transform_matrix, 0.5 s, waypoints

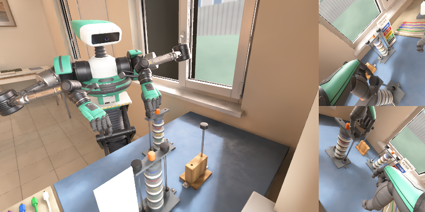R 453 -74 214, 1 0 -100, 76 64 1, 49, tips 15 3 124, 15 90 125, 6 44 75, -10 40 66, -22 39 59. L 460 140 254, -1 -1 -100, -100 -5 1, 15, tips 15 -25 124, 15 -66 125, 7 -44 70, -9 -40 62, -21 -39 56. Base. Camera 1095 -56 583, -85 33 -41, 38 92 -5
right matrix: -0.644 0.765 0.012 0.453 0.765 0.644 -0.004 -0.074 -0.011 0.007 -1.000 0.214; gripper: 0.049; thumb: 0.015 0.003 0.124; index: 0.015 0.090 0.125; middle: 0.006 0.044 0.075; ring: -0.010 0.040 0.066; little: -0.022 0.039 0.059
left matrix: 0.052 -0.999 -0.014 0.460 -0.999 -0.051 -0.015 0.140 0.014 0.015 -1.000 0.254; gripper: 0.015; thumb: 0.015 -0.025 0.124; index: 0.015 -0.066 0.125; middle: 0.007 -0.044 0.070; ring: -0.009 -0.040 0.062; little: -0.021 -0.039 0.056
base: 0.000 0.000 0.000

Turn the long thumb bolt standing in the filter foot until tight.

right matrix: -0.644 0.765 0.012 0.453 0.765 0.644 -0.005 -0.074 -0.012 0.006 -1.000 0.214; ring: -0.010 0.040 0.065; little: -0.021 0.039 0.059
left matrix: -0.804 -0.594 -0.010 0.461 -0.594 0.804 -0.014 0.142 0.016 -0.005 -1.000 0.255; gripper: 0.000; thumb: 0.017 -0.042 0.120; index: 0.017 -0.050 0.121; middle: 0.007 -0.044 0.064; ring: -0.010 -0.041 0.058; little: -0.021 -0.040 0.052
